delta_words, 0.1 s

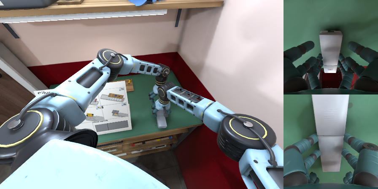R 119 597 338, -1 100 0, -100 -1 -6, 42, tips 19 -29 130, 19 29 131, -19 29 131, -19 -29 131. L 115 576 409, 2 96 -28, 100 0 7, 60, tips 19 38 120, 19 -38 120, -19 -38 120, -19 38 120. Base. Head 31 50. Camera 626, 0 77 63, 100 0 0

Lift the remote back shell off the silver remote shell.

R right 0 tipaway 0 close 15t500529489i500456476m500456476r500544477 L right 1 down 8 near 2 close 1t500500500i500501499m500500500r500500500 B500500500
